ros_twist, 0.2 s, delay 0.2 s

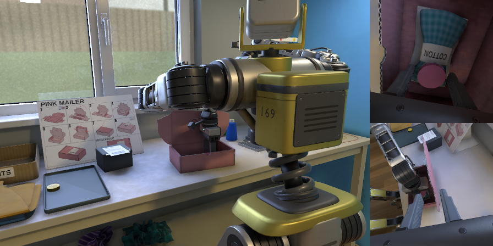R 517 -173 336, 5 71 -71, 100 -7 0, 31. L 442 -40 40, 0 0 -100, 99 -11 0, 61. Base. Camera -527 468 420, 90 -37 -22, -39 -92 -2

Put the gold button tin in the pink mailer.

right_twist: {linear: {x: 0.000, y: 0.000, z: 0.000}, angular: {x: 0.00, y: 0.00, z: 0.00}}
right_gripper: {position: 0.031}
left_twist: {linear: {x: 0.004, y: 0.011, z: 0.166}, angular: {x: 0.00, y: 0.00, z: 0.00}}
left_gripper: {position: 0.061}
cmd_vel: {linear: {x: 0.000, y: 0.000}, angular: {z: 0.00}}
